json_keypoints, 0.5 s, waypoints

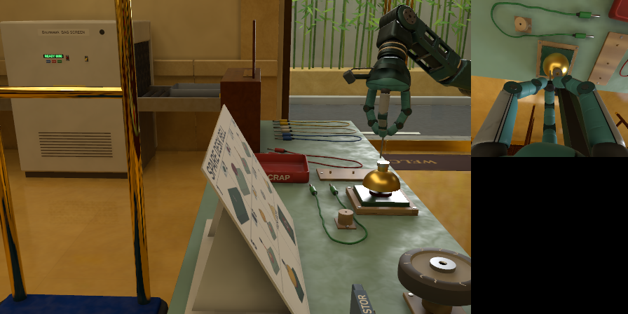R 443 -265 1073, 0 0 -100, -97 -23 0, 13, tips 0 -13 152, 13 8 152, -13 8 152. Base. Camera 1453 106 1323, -75 -59 -29, -62 78 0
{"arm": {"points": [442.7, -264.9, 1192.6, 459.1, -261.3, 1072.7, 427.4, -268.9, 1072.6], "thumb": [0.0, -13.4, 152.1], "index": [13.0, 7.5, 152.0], "middle": [-13.2, 7.6, 151.8]}, "base": [0.0, 0.0, 0.000]}

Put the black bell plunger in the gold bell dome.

{"arm": {"points": [426.4, -271.7, 1188.6, 435.5, -266.5, 1068.6, 416.0, -271.2, 1068.6], "thumb": [0.0, -5.4, 148.6], "index": [2.8, 1.0, 146.7], "middle": [-2.9, 2.1, 146.3]}, "base": [0.3, 0.0, 0.000]}
